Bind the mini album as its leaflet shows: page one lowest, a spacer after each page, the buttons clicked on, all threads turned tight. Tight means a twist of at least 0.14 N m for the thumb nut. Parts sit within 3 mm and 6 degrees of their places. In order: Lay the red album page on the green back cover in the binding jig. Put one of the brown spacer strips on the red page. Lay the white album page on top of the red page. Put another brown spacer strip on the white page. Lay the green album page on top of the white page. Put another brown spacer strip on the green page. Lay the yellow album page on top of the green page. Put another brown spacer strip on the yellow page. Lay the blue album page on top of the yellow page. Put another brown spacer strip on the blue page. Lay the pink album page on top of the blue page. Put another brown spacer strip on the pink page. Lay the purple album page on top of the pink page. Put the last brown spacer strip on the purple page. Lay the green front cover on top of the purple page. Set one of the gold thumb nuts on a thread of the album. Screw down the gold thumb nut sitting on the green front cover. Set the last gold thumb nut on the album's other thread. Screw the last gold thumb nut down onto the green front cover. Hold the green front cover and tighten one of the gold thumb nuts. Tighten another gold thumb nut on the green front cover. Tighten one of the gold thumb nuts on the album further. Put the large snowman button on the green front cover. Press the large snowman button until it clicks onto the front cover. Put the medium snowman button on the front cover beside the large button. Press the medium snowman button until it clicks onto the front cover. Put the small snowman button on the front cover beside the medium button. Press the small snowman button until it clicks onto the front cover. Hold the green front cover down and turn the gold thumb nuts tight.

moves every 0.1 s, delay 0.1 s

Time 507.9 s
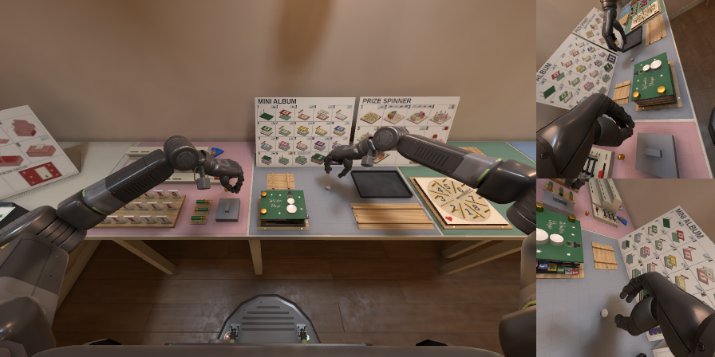C548 R561625368500600500423500564030t515525624i523569625m506569625r490541566l478539560e615561286 L469622345500600500413500450000t515458624i524449625m506450625r490459560l478459555e387585286 E500547

R499513499
R499527498
R499532498
R499529499
R500518499
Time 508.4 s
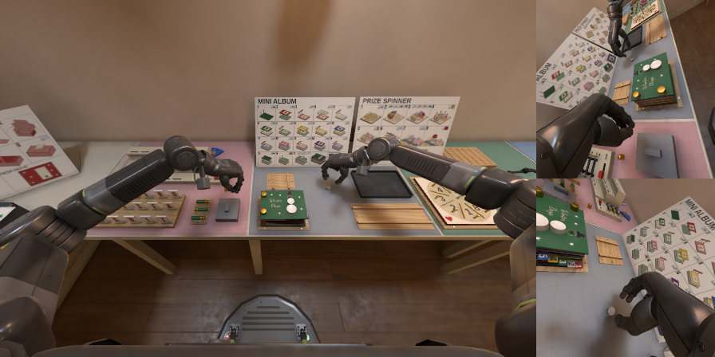C548 R561636368500600500423500564030t515525624i523569625m506569625r490541566l478539560e614565287 L468622345500600500413500450000t515458624i524449625m506450625r490459560l478459555e387584286 E500547

hold
hold
hold
hold
R499504499
R499510499
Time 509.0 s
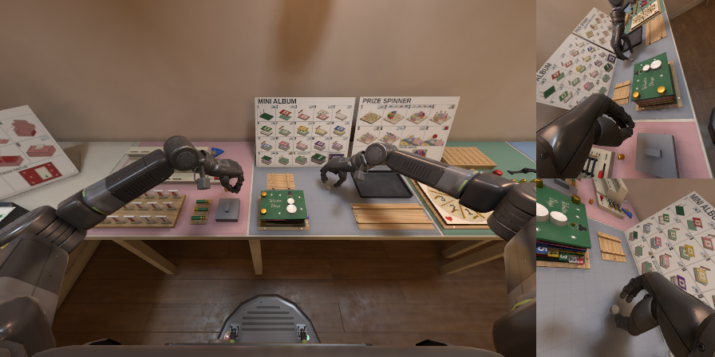C548 R561640368500600500423500564030t515525624i523569625m506569625r490541566l478539560e613568287 L468622345500600500413500450000t515458624i524449625m506450625r490459560l478459555e387585286 E500547

R500512499
R500511499
R500511499
R500510499
R499505499
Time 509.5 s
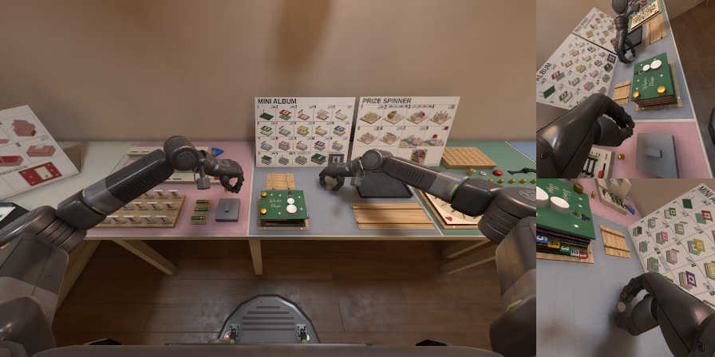C548 R561646368500600500423500564030t515525624i523569625m506569625r490541566l478539560e612571288 L468622345500600500413500450000t515458624i524449625m506450625r490459560l478459555e387585286 E500547

hold
hold
Rt501506500i500495500m500496500
hold
Ri500494500m500496500
Rt501507500i500494500m500496501
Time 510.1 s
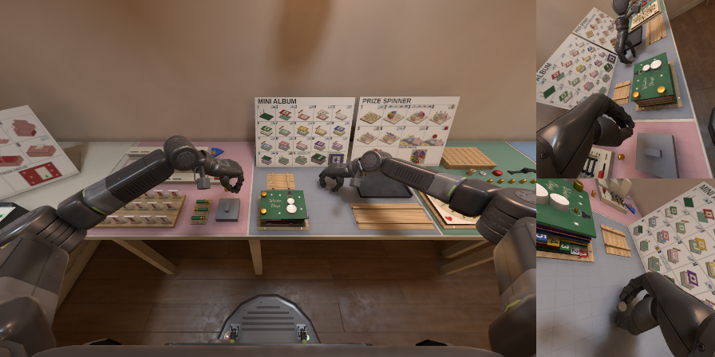C548 R561647368500600500423500564026t514526625i524566626m506567625r490541566l478539560e611572288 L468622345500600500413500450000t515458624i524449625m506450625r490459560l478459555e387585286 E500547

R499501499t500507500i500495500m500496501
Rt500508499i500494500m500495500
Rt500510499i500494500m500494500
Rt500510499i500494500m500494500
Rt501504499i500499500m500494500
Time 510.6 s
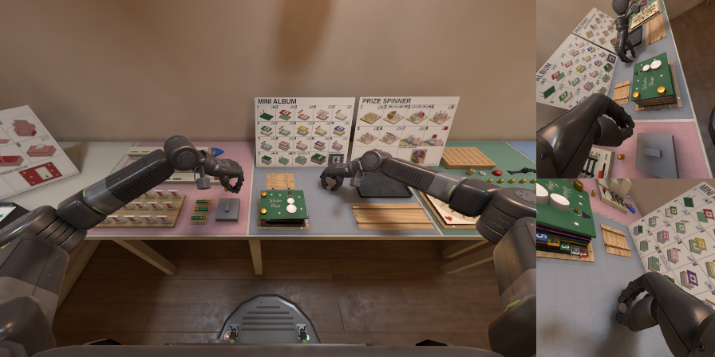C548 R561647368500600500423500564015t514530625i524558626m506560626r490541566l478539560e611572288 L469622346500600500413500450000t515458624i524449625m506450625r490459560l478459555e387585286 E500547

Rt501508498i499497499m500498499
Rt501513496i499495498m500497497r500500498l501500499
Rt502519494i499492497m500496496r500500497l501500497
R499498498t502519494m500495497e500496501
R499492499m500494498r500500497
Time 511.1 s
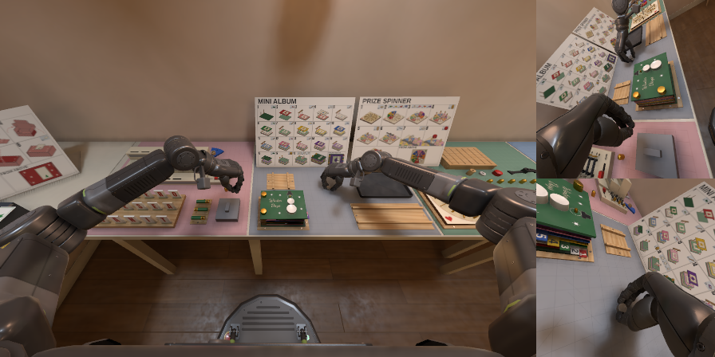C548 R561647368500600500423500564011t515531625i524556626m506558625r490541565l479539558e611572288 L469622346500600500413500450000t515458624i524449625m506450625r490459560l478459555e387585286 E500547

R500479500t502516495m500493497r500500497l501500498
R500464499t502515496i497492497l501500498
R500455498r500500497l500500498
R500453499l500500498
R491463495500498500500e503482501
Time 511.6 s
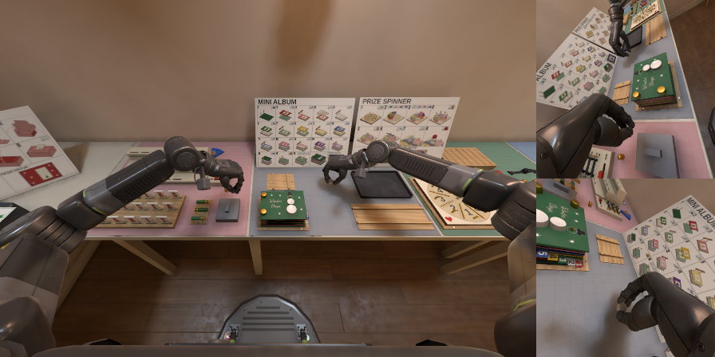C548 R561634368500600500423500564011t514532625i524557626m507559625r490540561l479540555e614566287 L469622345500600500413500450000t515458624i524449625m506450625r490459560l478459555e387585286 E500547

R474481487500494500500m499493497r500501497l500501498
R463495481499492500500
R459498479499491500500
R460497480500491500500r500501498l500501499
R460497480500491500500
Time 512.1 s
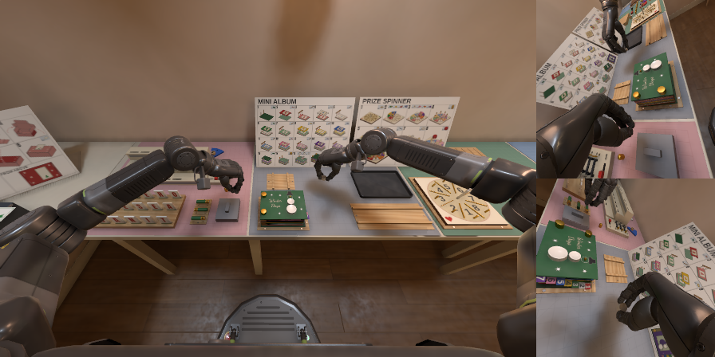C548 R547624361500600500417500556011t514532625i524557626m506559625r490541557l479541552e614561288 L468622345500600500413500450000t515458624i524449625m506450625r490459560l478459555e387585286 E500547

R460498479500490500500e489496512
R460498479500490500500r499501499l500501499
R460497480500491501500
R460497479500491501500
R470501483500493500500
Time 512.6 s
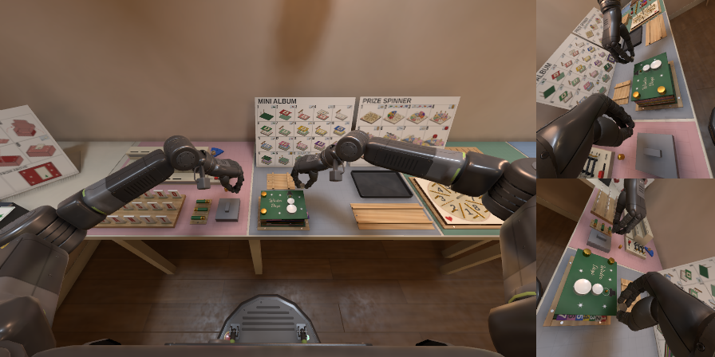C548 R526623350500600500408500540011t514532625i524557626m506559625r490542556l478542551e608560294 L469622345500600500413500450000t515458624i524449625m506450625r490459560l478459555e387584286 E500547

R486509492
R497511497
R501506499
hold
hold
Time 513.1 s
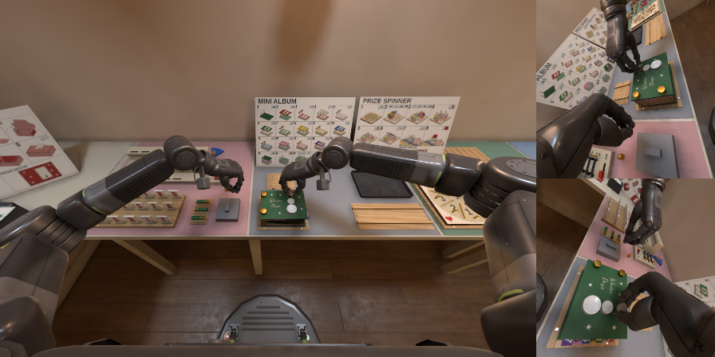C548 R518626346500600500406500534011t514532625i524557626m506559625r490543556l478542551e604562297 L469622345500600500413500450000t515458624i524449625m506450625r490459560l478459555e387584286 E500547

hold
R499503499500502500500
R498507498500503500500
R498507497500502500500
R499505498
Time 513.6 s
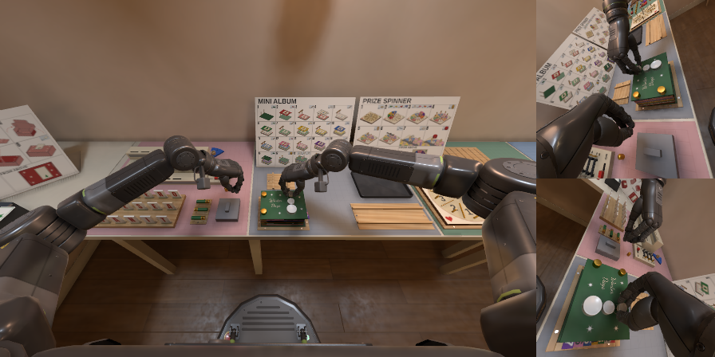C548 R517628346500600500407500537011t514532625i524557626m506559625r490543556l478542551e604563297 L469622345500600500413500450000t515458624i524449625m506450625r490459560l478459555e387584286 E500547

R500505499
R501504499
hold
R500500500
hold
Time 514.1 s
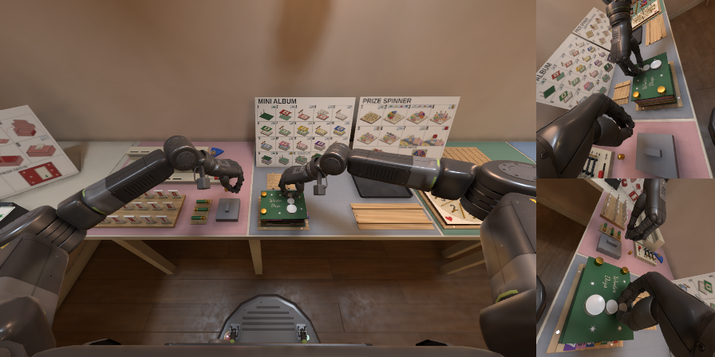C548 R517631346500600500407500537011t514532625i524557626m506559625r490543556l478542551e603564297 L469622345500600500413500450000t515458624i524449625m506450625r490459560l478459555e387584286 E500547

hold
Rt502512497i499493498m500495499
Rt501504499i500498499m500498499
Rt500499500i500501500m500501500
Rt500499500i499502500
Rt500499500i499502500m500502500
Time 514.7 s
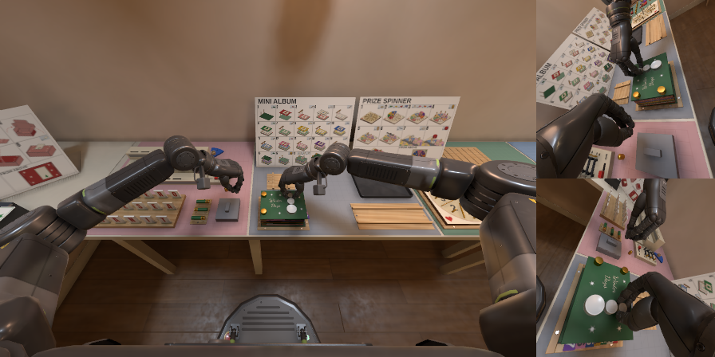C548 R517631346500600500407500537014t514530625i524558626m506559625r490543556l478542551e603564297 L469622345500600500413500450000t515458624i524449625m506450625r490459560l478459555e387584286 E500547

Rt500498500i500502500m500503500
Rt500495500i500507500m500506500r500499502l500499501
Rt500493499i500509500m500507500r501497503l501498504
Rt501497499r500498506l500499503
Rr500499504l501498505
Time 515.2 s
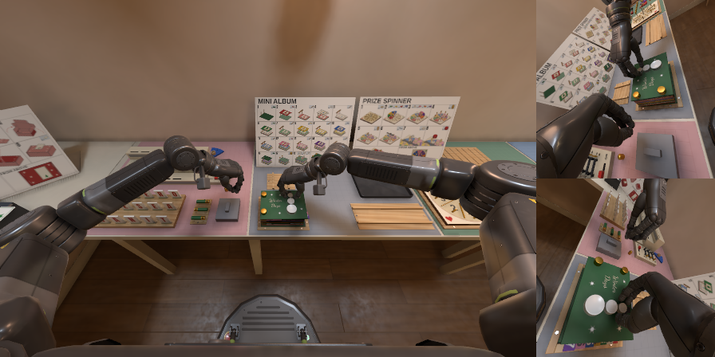C548 R517631346500600500407500537027t514525625i524566626m506566625r490540558l478541553e603564297 L469622345500600500413500450000t515458624i524449625m506450625r490459560l478459555e387585286 E500547

Rr500500503l500500503
Rt500501500i500500499r500501504l500500503
Rr500500504l500500502
Rr500501503
R500497499r500500502
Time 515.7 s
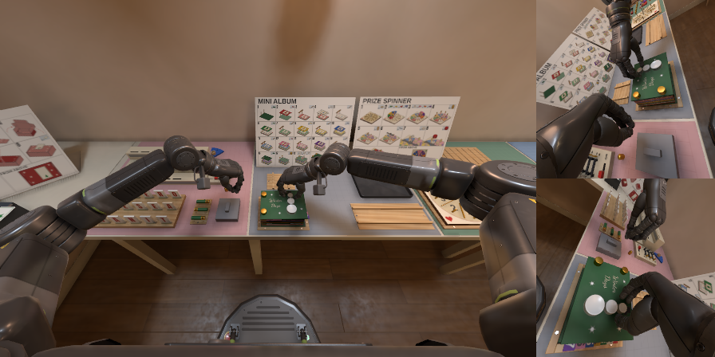C548 R517631346500600500407500537028t515525624i524568625m506568625r490540565l478540558e603564297 L469622345500600500413500450000t515458624i524449625m506450625r490459560l478459555e387584286 E500547

R500494499l501500501
R500492499
R500491499e501493500
R499492499l500499501
R491495503
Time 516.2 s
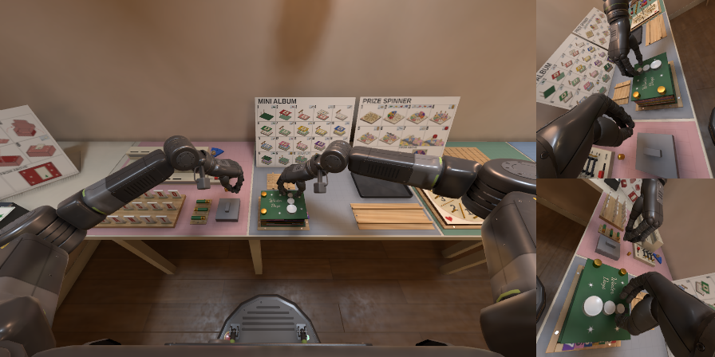C548 R517628346500600500407500537028t515525624i524568625m506568625r490540566l479540559e604562297 L469622345500600500413500450000t515458624i524449625m506450625r490459560l478459555e387585286 E500547

R484498506
R488500505
R496502501
R500504499
R501505498
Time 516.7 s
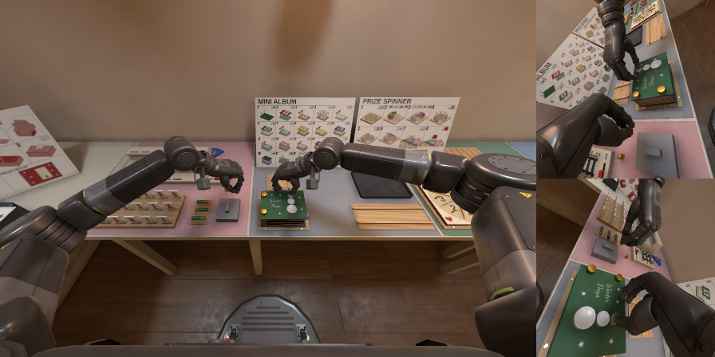C548 R513628348500600499407500537028t515525624i524568625m506568625r490540566l478539560e600563300 L469622345500600500413500450000t515458624i524449625m506450625r490459560l478459555e388585286 E500547

R501504499
R500506499
hold
R501504499
R501501499t500502500
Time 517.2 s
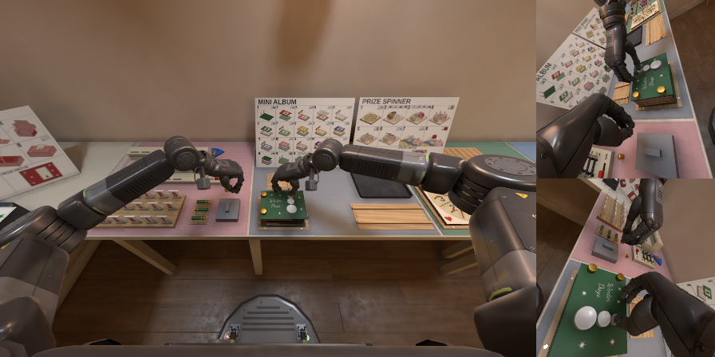C548 R512629348500600500407500537029t515524624i524568625m506568625r490540566l478539560e599563301 L469622346500600500413500450000t515458624i524449625m506450625r490459560l478459555e387585287 E500547

R501498498
R501496498
R502494498t500501500
R509495495
R516498492t500499500
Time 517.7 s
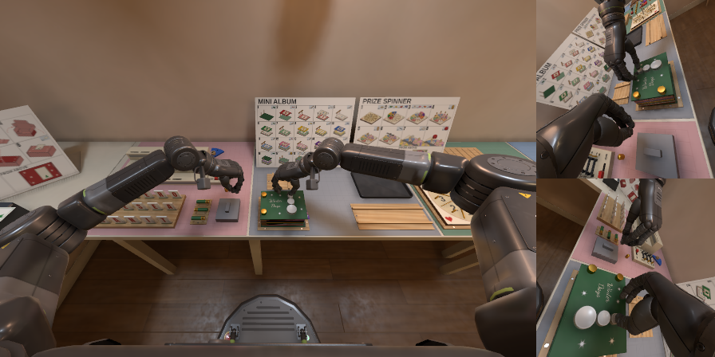C548 R513628348500600500407500537027t515526624i524568625m506568625r490540566l478539560e600563300 L469622345500600500413500450000t515458624i524449625m506450625r490459560l478459555e387585286 E500547

R513503493
R505507497
R500509499
R499507500e499500501
R500503499
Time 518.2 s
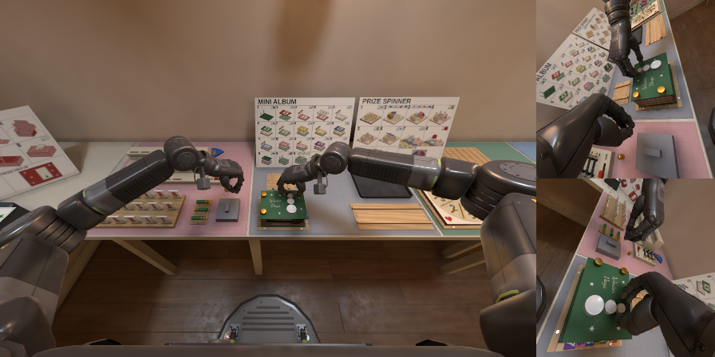C548 R517630346500600500407500537028t515525624i524568625m506568625r490540566l478539560e603564297 L468622346500600500413500450000t515458624i524449625m506450625r490459560l478459555e387585286 E500547

hold
R500499499
hold
Rt500503500i500498500m500497500
Rt500505500i500496500m500495500
Rt500505500m500495500
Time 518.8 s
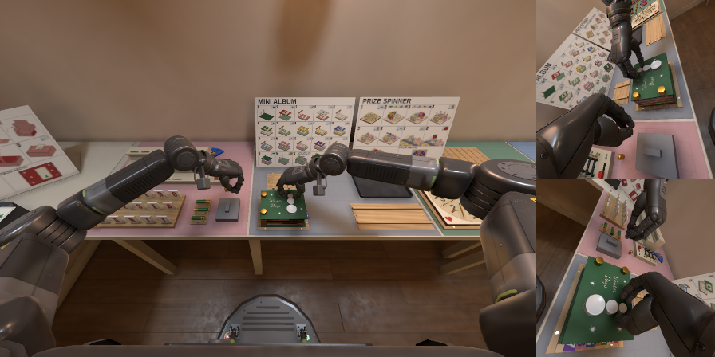C548 R517631346500600500407500537025t515527624i524567625m506567625r490540566l478539560e603564298 L469622345500600500413500450000t515458624i524449625m506450625r490459560l478459555e387585286 E500547

Rt500505500i500496500m500495500
Rt500499500i500496500m500495500
Rt500499500m500495500
Ri500496501m500494500
Ri500496501m500499500
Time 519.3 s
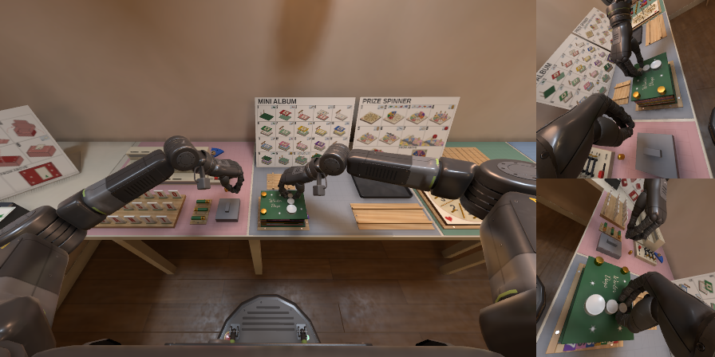C548 R517631346500600500407500537017t515529625i524561625m506560626r490540566l478539560e603564298 L469622345500600500413500450000t515458624i524449625m506450625r490459560l478459555e387585286 E500547

Ri500495500
Ri500493499
Ri500493499m500500499
Rt500504499i499498499m500497499r500500499l501500499
hold
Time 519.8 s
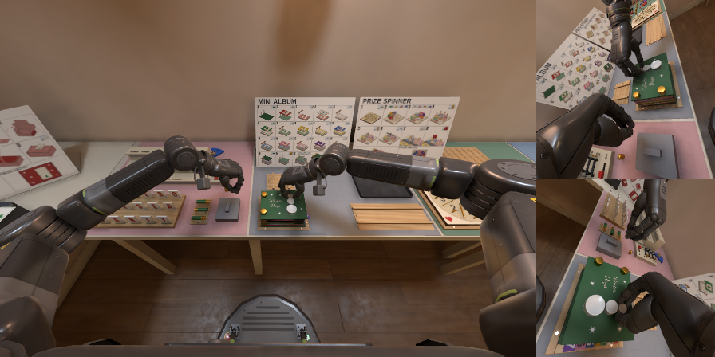C548 R517631346500600500407500537014t515528625i525556626m506559626r490540566l478539560e603564298 L469622345500600500413500450000t515458624i524449625m506450625r490459560l478459555e387585286 E500547

Rr500500498l500501498
R501499499m500498499
hold
Rr500500499
R501498499
R501497499
R500496499
R500495499
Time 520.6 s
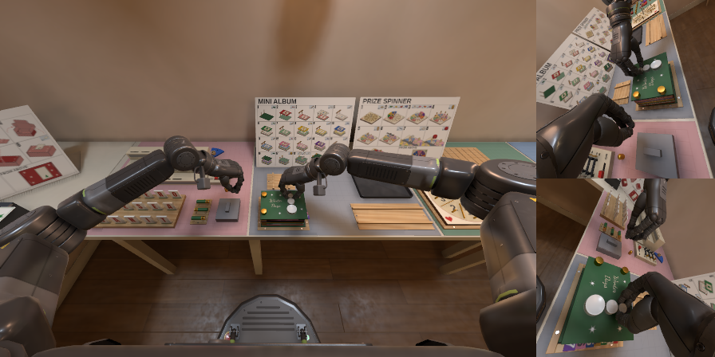C548 R517631346500600500407500537013t515530624i524557626m506559626r490540564l478540558e603563297 L469622345500600500413500450000t515458624i524449625m506450625r490459560l478459555e387585286 E500547

R500493499
R500492499
R500491499
R500489499
R500487499t500501501i501499501m500499501r500500503l501499502
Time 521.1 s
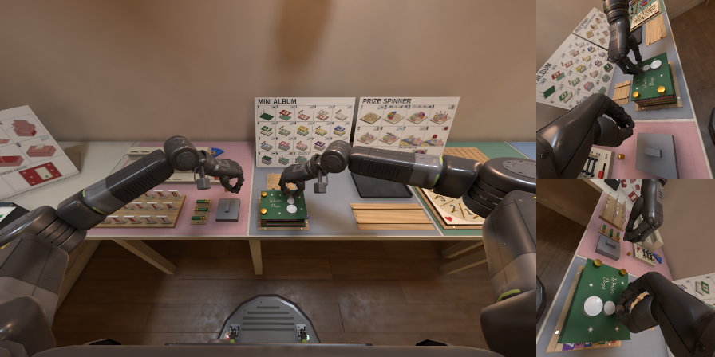C548 R517627346500600500407500537009t515532624i523555625m506557625r490540564l478540558e604562297 L469622345500600500413500450000t515458624i524449625m506450625r490459560l478459555e387585286 E500547

R499487499t500503501i501496501m500496501
R500492499t500504500i500495500r500500502
Rt500506500m500495500
R500499499t500506500
hold
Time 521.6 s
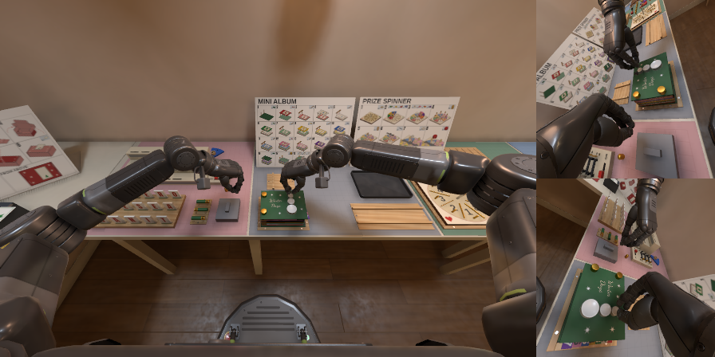C548 R517623346500600500407500537000t515537624i523550625m506552626r490540566l479539559e604560297 L469622345500600500413500450000t515458624i524449625m506450625r490459560l478459555e387585286 E500547

Rt500505500
Rt500502499i500499500m500499499
R503499498501496504500t500501499i500500499m500500499 L510500493t500498499i499500500m500500499r500500501l501501500
R507499496502489510500t500496499i500505500m500505499 L526502484t500506500i500493500m500493500r500500502l501501502
R510500495503484514500t500492500i501509500m500510500 L537503477t500513500i502487500m500486500r500501505l501502503
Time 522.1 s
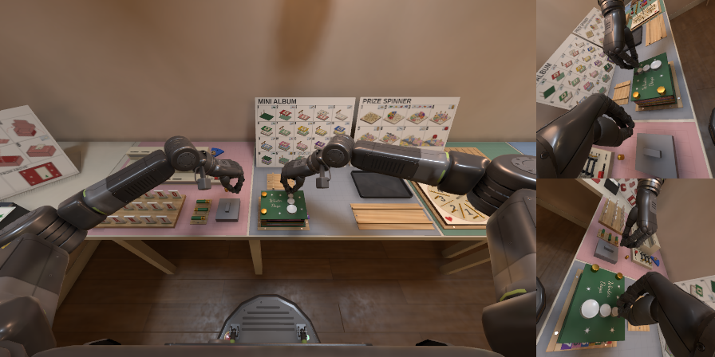C548 R518623345496600500406496533000t515540624i524550625m506551625r490540566l479539559e607563295 L472622344500600500413500450000t515458624i524449625m506449625r490459561l479460555e390586287 E500547

R511500495503483515500t500492500i500511500m500511500 L540502476t500515501i501485501m500485501r500501505l500501504
R510500495503484515500 L539502476i500489500r500501503l500500502
R509500495503484516500 L537503477t500505500i499495500l500500501
R506503496502487512500 L527507482m500499500
R503508498 L512511491
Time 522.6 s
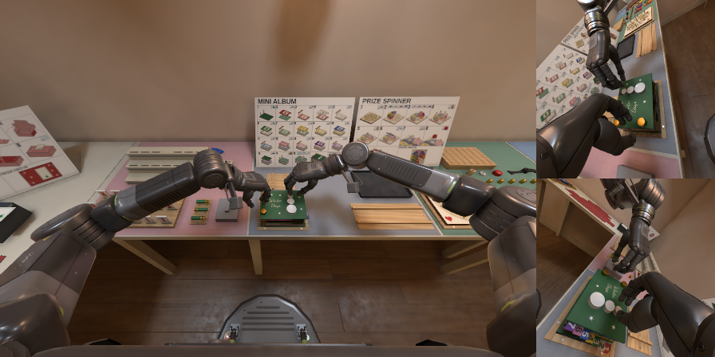C548 R521624343470595501405470505015t515532624i524562625m506562625r490540566l479539559e610574288 L490624332500600500413500450025t515473625i524434625m506433626r490460566l478461559e398591292 E500547

R499511499 L502514497
R498511499500500500500 L498515500
R499509500 L498511499
R500506499
R500505499 L500500499
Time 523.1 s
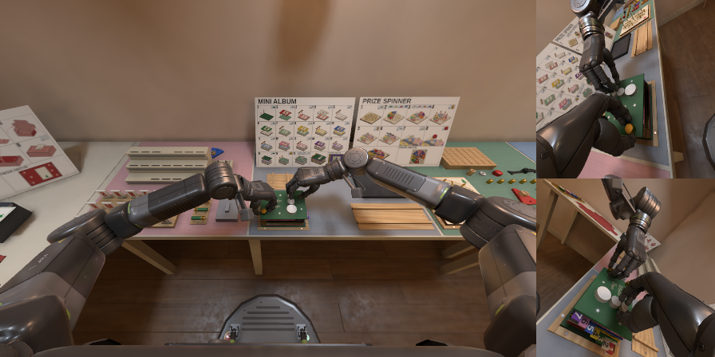C548 R522629343466594500406466500016t515532624i524562625m506562625r490540566l479539559e609579287 L494631330500600500413500450025t515473624i524433625m506433626r490460566l478461559e400595290 E500547

R500505499
hold
R499503499
Rt500499501m500499501
hold
Rt499498501 Lt500499500i500501500m500501500
Lt500495500i500505500m500506500
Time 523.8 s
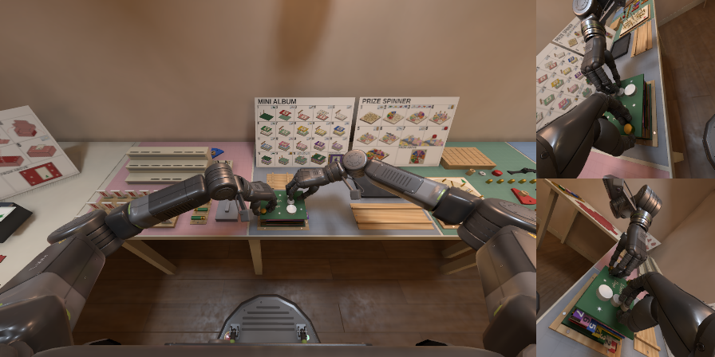C548 R522630343465594500406465500015t515532624i524562625m506562625r490540566l479539559e608580288 L494631331500600500413500450025t515473624i524433625m506433626r490460566l478461559e400595291 E500547

hold
Rt499498500 Lt500495500i500506500m500506500
Lt500500499m500502500
Rt499497500 Lt501489496i499505498m500505497r500499499
Lt503474490i498511495m499512494r500500497l501499498
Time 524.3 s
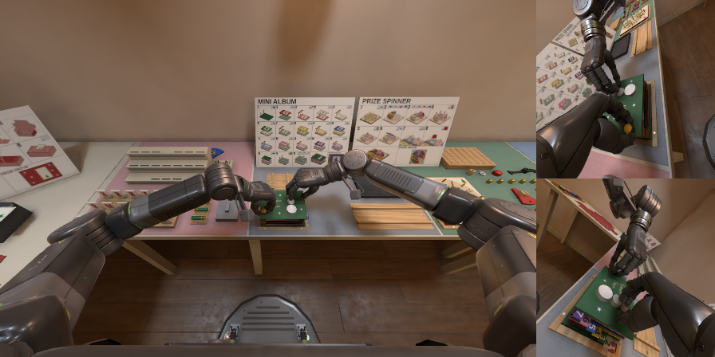C548 R522630343465594500406465500015t515532624i524562625m506562625r490540566l479539559e608580288 L494631330500600500413500450015t515470624i524440626m506440626r490460566l478461559e400595291 E500547

Rm501501501 Lt505462482i497517492m499518490
Rt499498501 Lt505461480i497518492m499518490r500500497l501499497
L499498500500507500500t505460478i496519491m499519489r500500497
Rm500502501 L498498498500519500500t504462479i495518492m497519490l500500498
L497498498500527500500t503465482i496517493m499517491r500500497l500500498
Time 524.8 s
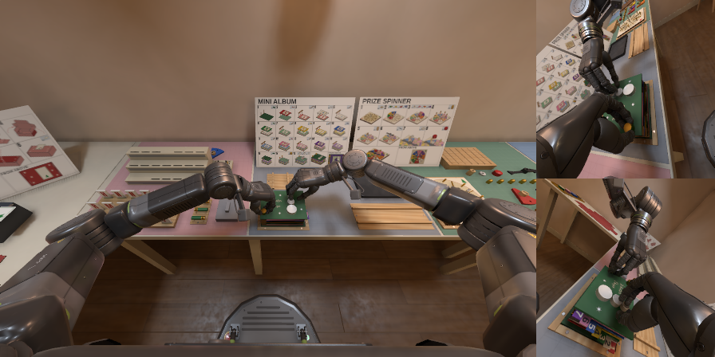C548 R522630344465594500406465500015t516532624i524562625m507562625r490540566l479539559e609580288 L493632330500600500410500457008t516465623i524441624m504442624r490460562l479460556e400595291 E500547

L497498498500529500500t502469485m501516492l500500498
Rt498497501 L498498496500529500500t498472487m499514493r500499497l500499498
L498498497499529499500t497476489i496517493m501513493l500499498
Rt498496501 L497498494499530500500t494479491i495514494m499511494r500499498l500499498
L497498494499530500500t493483493i495513495m501509495r500499498l500499498
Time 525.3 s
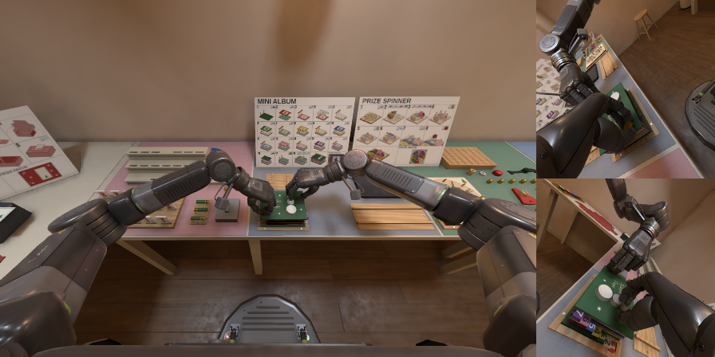C548 R522630343465594500406465500015t516533625i524562625m507563625r490540566l479539559e608580287 L492632330501600501400501508006t521462622i526439625m505443624r490459558l478459553e401590294 E500547

Rt497495500 L496498494499530500500t491486494i496516494m501508496
Rm499501500 L496498493499530500500i496519493r500499499
L495498492499523501500t499481492i497517495m501509496r499498499
Rt497495501 L495498492498511501500t503479491i497518494m501509495
Rt497494501 L494499491498504501500
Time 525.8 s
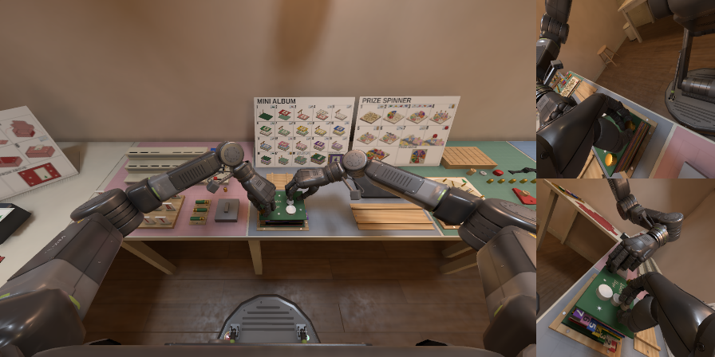C549 R521630342465594500406465500015t515533624i524562625m506564625r490540566l479539559e608580286 L492631330502600501414501551006t516461622i525435626m505445624r490457556l478458551e409588300 E500547

Rm500499501 L494499491
Rt497493501 Lt502482493i496517494m500507496
Rm500499501 Lt501486495i497513496m500506497
Lt500495499i499504499m500502499
L495500491498500502500t500501500i501500500m501499500
Lt501501500i500499500m501498500
Rt498494502m500500501 L495500491498497501500t501502500i500498500m501498500
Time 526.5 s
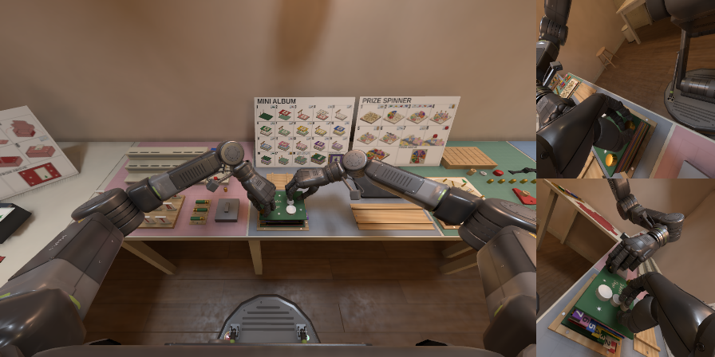C548 R521630342465594500406465500016t515531624i524562625m506562625r490540566l479539559e608580286 L492631330501600501414501551008t515463623i526434627m504445624r489457556l478458551e410588300 E500547

L496500492498481501500t501502500i500498500m501497500
L498501492498463501500t500506500i500496499m501492500r500501501l500501501e475503485
L500501494499456501500t499508501i499498499m502489501r500501502l500500503
L501501496499454501500t499507501i498500499m502488501r500502506l501502505
L503501497499453500500t500505501i498502500m503489502r500501504l501501503
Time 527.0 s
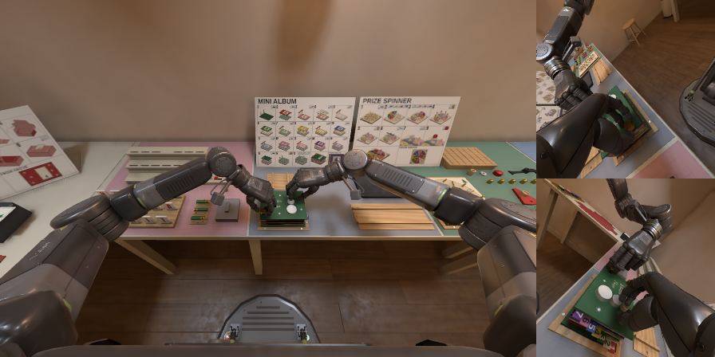C548 R522630343466594500406466500016t514531625i524562625m506562626r490540566l479539559e609580287 L492631330500600501400500507019t515468623i526430626m504439624r490458557l478459552e402589295 E500547

Rt500495500m500500499 L503500500500456499500i499502500m503493501r500501507l501502505
L503499501500472499500m501501501l501501504
Rt501495500 L501498501m499504500l501501503
hold
Rt501495501 Lt500501501l500500501
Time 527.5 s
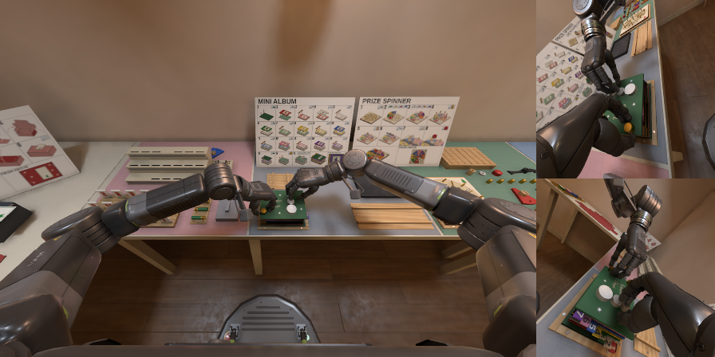C548 R522630343466594500406466500017t514531624i524562625m506563625r490540566l479539559e608580288 L493631330500600500413500450026t515473624i524432626m507431626r490459565l479461559e399593292 E500547

Rm501500500
Rt501495502 Lt500501500r500501501
Lt500495500i500506500m500505500
Lt500494500
Rm499500500 Li500506500m500505500
Lt500494500i500506500m500505500
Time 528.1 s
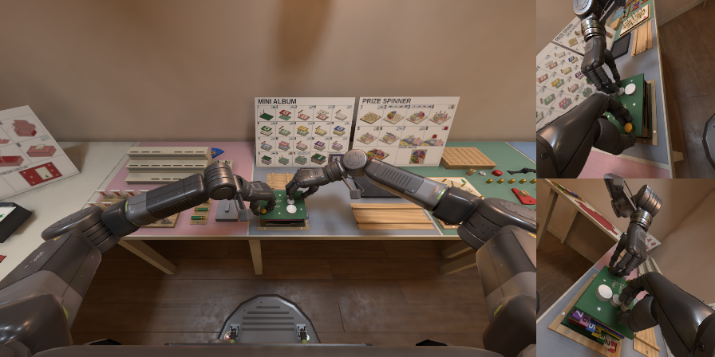C548 R522630343466594500406466500016t515532624i524562625m507563625r490540566l479539559e608580288 L493631330500600500413500450019t515470625i524436626m506436626r490460566l478461560e399593292 E500547

Rt501494501 Lt500497500i500503500m500503500
Lt501487495i499507497m500505497r500499498l500500499
Lt502479492i498511496m500508496r500500497l501500497
Lt502481492i498510496m500507496
L500499499500506500500t502480493i498511496m499507497r500500497l501499497
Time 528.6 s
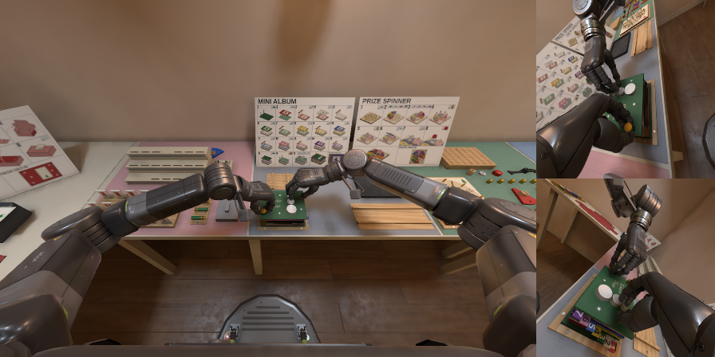C548 R522630344466594500406466500016t515532624i524562625m506563625r490540566l479539559e608580288 L493631330500600500413500450011t515466624i524439626m506441624r490460564l479461558e399593292 E500547

L500499498500518500500i497512496r500500497l501499497
L499499497500526500500t502480493m499508497
L498499497500528499500r500500497l500500498
L498499497500529499500i498514495l500500498
L498499496500529500500t499480492i498516494r500499497l500500498
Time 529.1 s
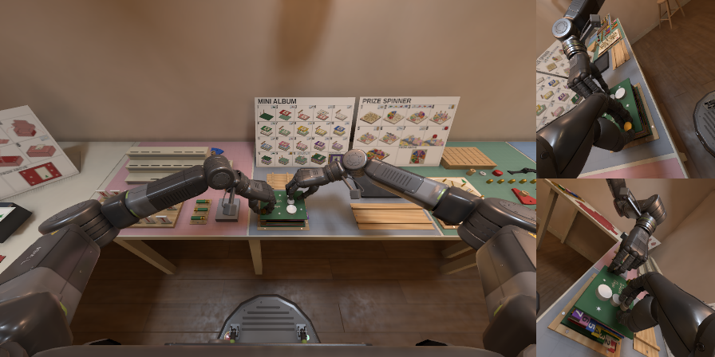C548 R522630343466594500406466500016t515532624i524562625m506563625r490540566l479539559e608580287 L492631330501600501400501492009t519464624i524438626m505442624r490460560l479460554e400589294 E500547

L497499495499529500500t498479491i497518493m501508496l500499498
Rt500493501 L497499494499529500500t496480491r500499498
L496499493499530501500t494482493m501507497r500499498l500499499
L495498493499530501500t494483493i497520493l500499499
Rm501499500 L495499492499524501500t493484494m501505498r500499499
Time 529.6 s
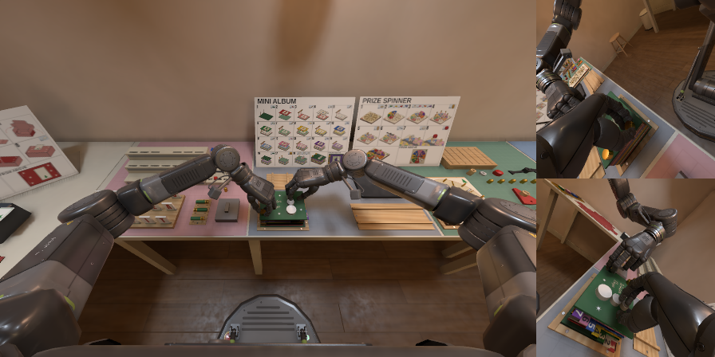C548 R521630343465594500406465500016t516532624i524562625m506563625r490540566l479539559e608580287 L492631330501600501408501538007t520462623i524436626m505444624r490459557l478459552e405587298 E500547

Rt499493502 L495499492499513501500t498482493i498517495m501505497r500498499
Lt499484494i498516495m501504498
Lt498485494i498515495m501503498
Rt498492502 Lt498488495i497514495m501502498
Rm499499500 Lt499494498i498507498m501501499
L495500491498500502500t500500501i499500500m501500500
Lt500501500i500499500m500499500
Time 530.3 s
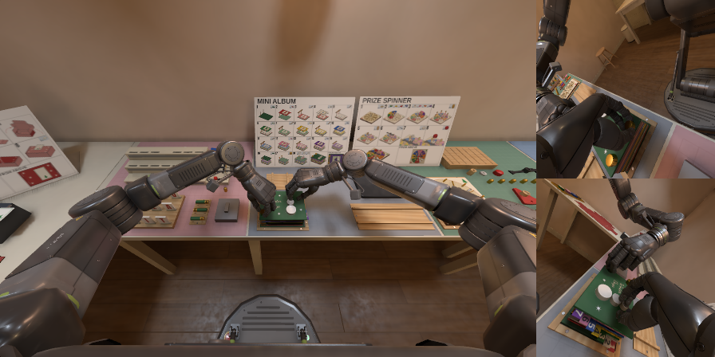C549 R521630343465594500406465500015t516532625i524562625m507562625r490540566l479539559e608579286 L492631330502600502415501552007t519462623i525435627m504445623r490457556l478458551e409587300 E500547

Rt498491501 L495500491498500501500t500502500i500499500m500498500
L495498491498500501500i500499500m500497500
Rm500501500 L496494491498499501500t500503500i500498500m501497500
L497488491t498507500i499497499m501491500r500502504l500501501
L498480491t497508500i499499498m503490500l501502505
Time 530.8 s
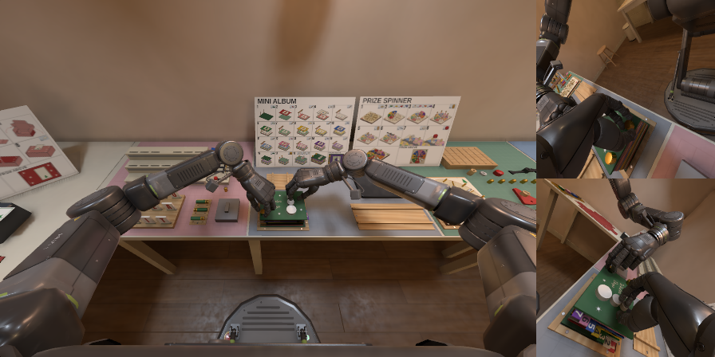C549 R522630342466594500406466500016t516531624i524562625m506562625r490540566l479539559e608579286 L491630330501600501413500549014t519465624i525431627m503441625r490457556l478458551e408586300 E500547

L499480498498490501500i499501498m504491499r500502507l500501504
L500490518499471501500t498504500i499502499m503497500l500501503
L502499528500458500500m501501500l500500502
L503501530500454500500t499501501m500502501r500500502
Rt501493501 L503500529500454500500i500501501r500500502l501500502e492497497
